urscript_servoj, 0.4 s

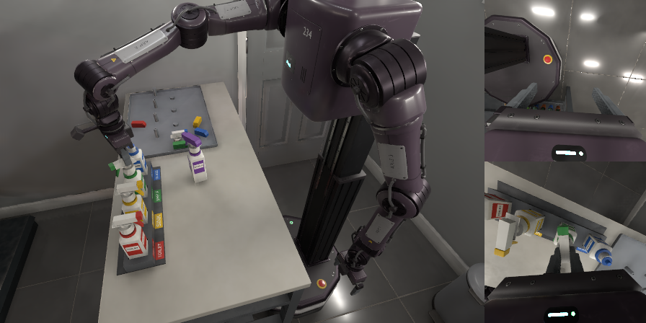R joints 89 -2 -116 31 -75 22 -79, 636 -95 1051, -1 -1 -100, 43 -90 0, 16. L joints -22 20 -58 33 8 -5 59, -59 282 568, -1 0 -100, 0 100 0, 110. Torso joints 904. Base. Camera 453 595 1625, -20 -70 -69, -96 28 0
servoj([1.5595, -0.0315, -2.0327, 0.5489, -1.3134, 0.3807, -1.3859]) # right
rq_move(219) # right
servoj([-0.3813, 0.3526, -1.0138, 0.5813, 0.1374, -0.0900, 1.0330]) # left
rq_move(0) # left
set_torso([0.904])
set_base([0.000, 0.000, 0.0000])

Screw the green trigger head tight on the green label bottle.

servoj([1.5658, -0.0383, -2.0644, 0.5443, -1.2964, 0.4081, -0.4921]) # right
rq_move(255) # right
servoj([-0.3856, 0.3598, -1.0146, 0.5979, 0.1378, -0.0986, 1.0340]) # left
set_torso([0.903])
